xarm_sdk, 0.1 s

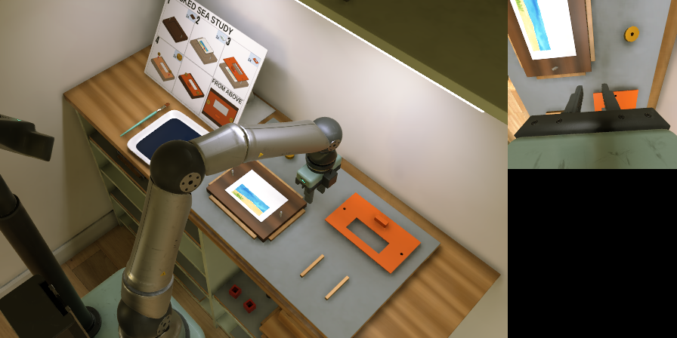R 536 -43 102, 0 0 -100, 100 0 0, 35. Base. Camera -104 -497 1203, 42 44 -79, 73 -69 0
arm.set_servo_cartesian([536.5, -43.0, 101.7, -179.9, -0.2, 90.0])
arm.set_gripper_position(273)
base.move(0.0, 0.0, 0.0)

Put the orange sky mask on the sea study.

arm.set_servo_cartesian([565.4, -88.7, 102.7, -180.0, -0.1, 90.0])
base.move(0.0, -0.1, 0.0)
